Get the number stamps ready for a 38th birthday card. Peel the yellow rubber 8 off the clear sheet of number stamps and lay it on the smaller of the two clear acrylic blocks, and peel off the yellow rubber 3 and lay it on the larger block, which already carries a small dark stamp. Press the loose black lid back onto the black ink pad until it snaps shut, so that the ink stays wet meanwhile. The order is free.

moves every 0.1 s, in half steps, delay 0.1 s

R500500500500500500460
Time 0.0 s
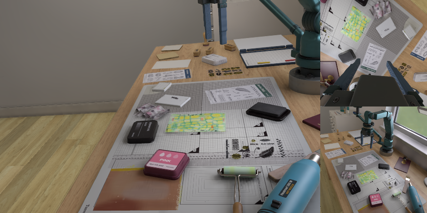C523 R535556484500600500470500595080

R502504506498500501460
R505510516500502503460
R509522536499504508478
R515534555498506511500
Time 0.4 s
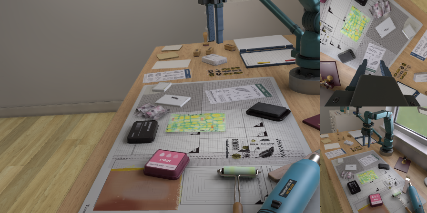C523 R535557486499600500471500596026

R521544576498508514500
R525554593498508514500
R526562604498508514500
R528566611496508515500
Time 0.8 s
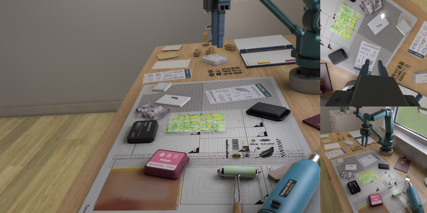C523 R538564498492600498475500597025

R529568612497508517500
R530570614499508516500
R531570611499508516500
R530572609498508514500
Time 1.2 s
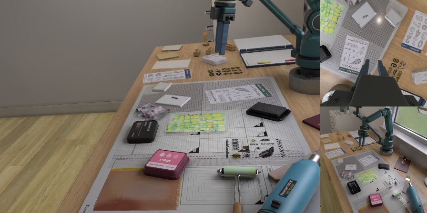C523 R543575515483598496479500598025

R528570603499508516500
R525566596499508516500
R523562582499508516500
R518556569498508514500
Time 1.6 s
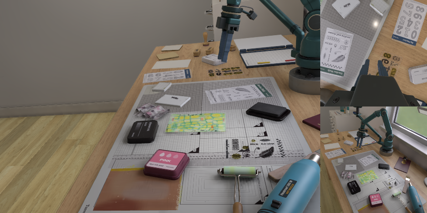C523 R547586531474596495483500599025

R512552551499508513500
R507546534500506510500
R504538519500504507500
R504530509
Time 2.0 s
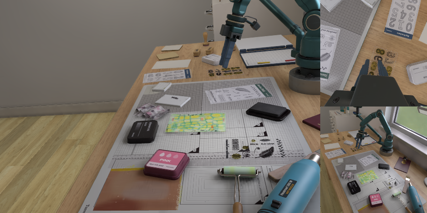C523 R549594539467594495487500599025

R502520503
R500512500
R500508500
hold
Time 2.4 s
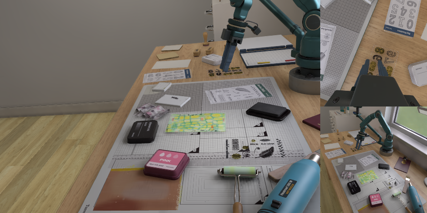C523 R550597540466594496487500599025

hold
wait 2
R500506500
R500512500
R502518499
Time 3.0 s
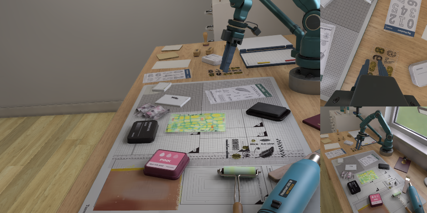C523 R550598540466594496487500599025

R502518499
R502516499
R500512500
R500508500
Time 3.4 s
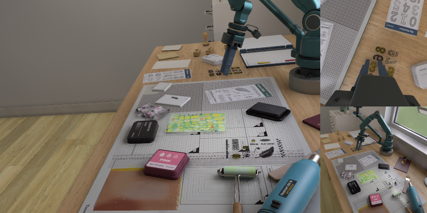C523 R550601540466594496487500599025

hold
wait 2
R500504500500500500497
hold
R500504500500500500497
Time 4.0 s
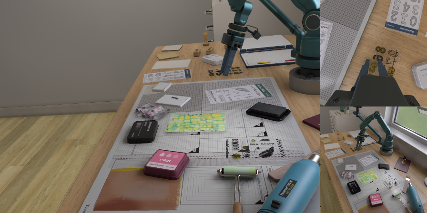C523 R550601540466594496487500599025

R500504500500500500497
hold
R500504500500500500497
hold
R500504500499500498497
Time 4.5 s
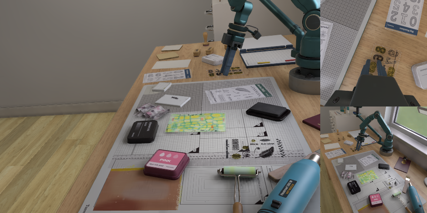C523 R550601540466594496487500599020

R499504498498500497497
R499502498491500491497
R499502498486500488497
R500500500481500484500
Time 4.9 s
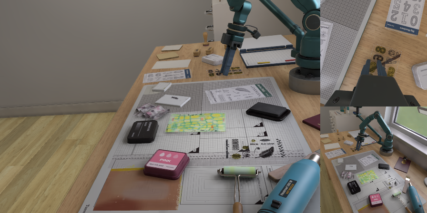C523 R550601540468594494487502599019

R500498500481500484500
R500492500485500489497
R500484500
R500474500
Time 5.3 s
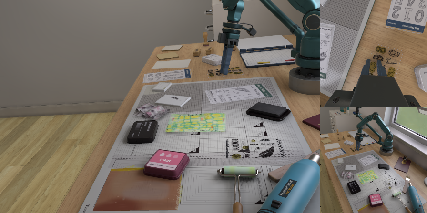C523 R550601540475596485488513598019

R500472500
hold
hold
hold
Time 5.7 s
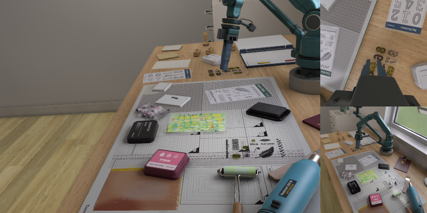C523 R550597540475596484488514598019

hold
R495488496500502500500
R487478489501504502500
R468470473504510502500
R448470456504514502500
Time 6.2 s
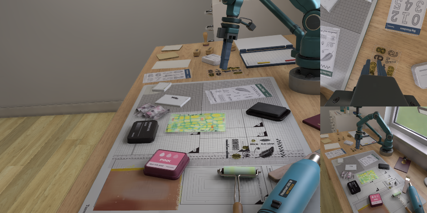C523 R549595540475596484489514598019

R424474436507518503500
R408478424505520504500
R398484413505520504500
R393488410505520504500
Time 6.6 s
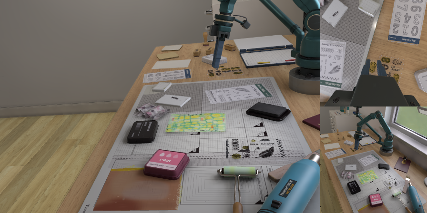C523 R539591531473596490497510599019

R392492408506520505500
R392496408506520505500
R392500408506520505500
R392502408506518505500
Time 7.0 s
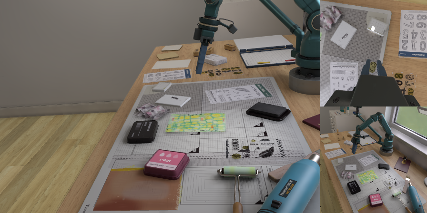C523 R522589517471596496508506599019

R393506410506518505500
R395510413506520505500
R403514420506520505500
R414518429505520504500
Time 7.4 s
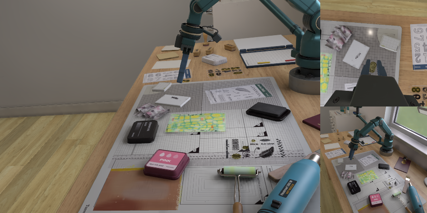C523 R505590503469595503518503598019

R429522440504516505500
R444528454502512503500
R461530469
R477532482
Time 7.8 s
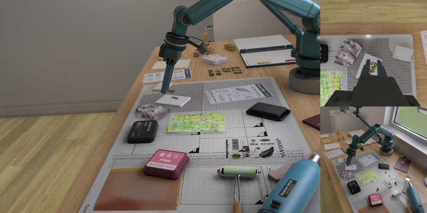C523 R493593492468594509527500596019

R489526491
R495520496
R497512500
hold
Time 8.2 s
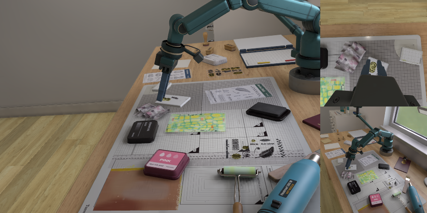C523 R490598490468594510529500596019

hold
hold
R500502500500500500505
hold
R500500500
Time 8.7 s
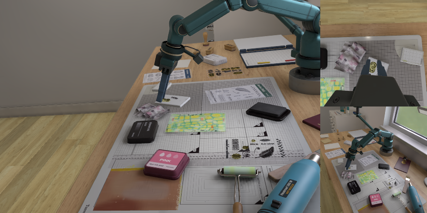C523 R490598490467594509529500596021

hold
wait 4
R504488505500496497514
R510474510501490494500
R526462528501482492500
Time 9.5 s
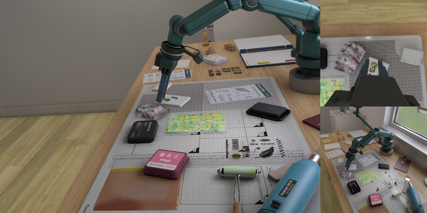C523 R490598490468594509528500596038

R545460549502476489500
R567466572501472487500
R583474591501470484500
R593484601501468484500
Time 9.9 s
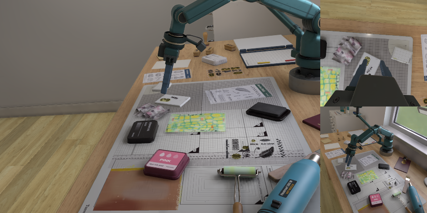C523 R495592496471596507517498599038

R596490606501468484500
R597496607501468484500
R597500607501468484500
R599504606503468483500
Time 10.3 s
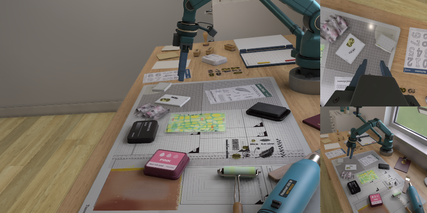C523 R510590513478598502499498600038

R598508605503470483500
R591512599503470483500
R583516591503470483500
R572518579501468484500
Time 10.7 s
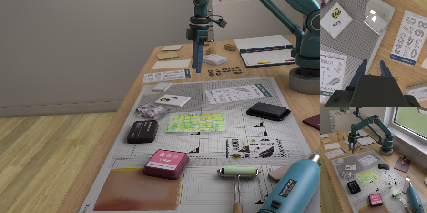C523 R525590529486599500482498598038

R561520567501468484500
R545526549502474486500
R531530532502480489500
R516528518
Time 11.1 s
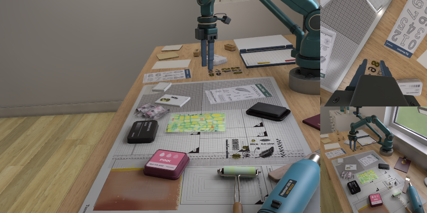C523 R536594541494600498466500594038

R507524510
R502516503
R501512502
R500506500
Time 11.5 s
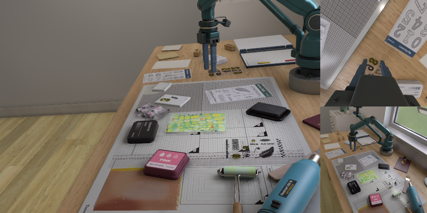C523 R538598543497600499461500592038

hold
hold
hold
R500506500
R500512500
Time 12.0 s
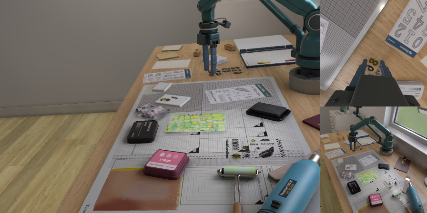C523 R538598543497600499461500592038

R500518500
R500518500
R500516500
R500512500500498500500
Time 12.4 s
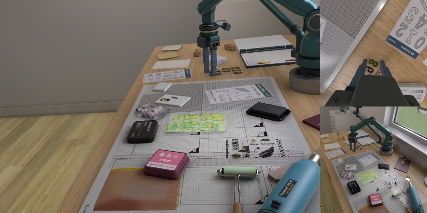C523 R538601543497600499461500592038

hold
R500504500
hold
hold
R500502500500500500494
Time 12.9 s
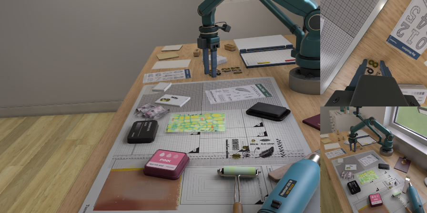C523 R538602543497600499461500592038

hold
R500502500500500500494
hold
R500502500499500498494
R500500500492500496500
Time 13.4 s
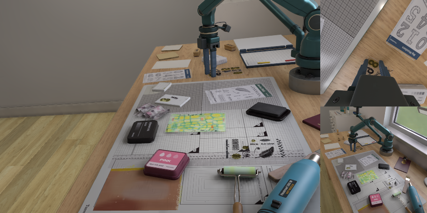C523 R538602543497600499461500592032

R500498500484500492500
R500496503476500490500
R500494503472500488500
R501490502477500492500
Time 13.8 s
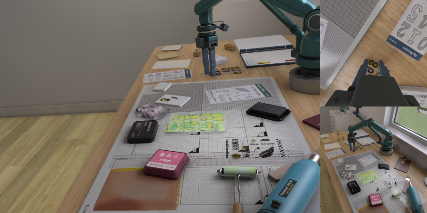C523 R538601543502600491461509592032

R502486499484500495500
R502478499
R500472500496500498500
R500476500
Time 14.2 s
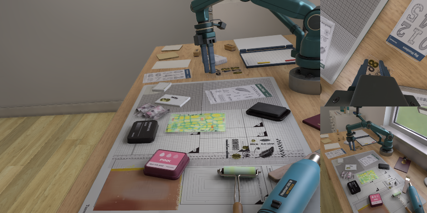C523 R538599543505598482461519590032

hold
hold
hold
hold
R493486497502508503500
